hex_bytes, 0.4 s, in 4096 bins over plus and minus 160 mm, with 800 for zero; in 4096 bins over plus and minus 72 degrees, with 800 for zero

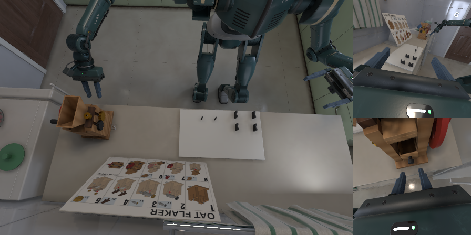R -376 652 301, -5 80 -60, -100 -2 6, 34. L 495 548 258, -96 7 -28, -28 10 96, 110. Base. Camera 739, -2 96 29, 100 2 0

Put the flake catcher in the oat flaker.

7D7803664800800800B05800800800800800800000800800800
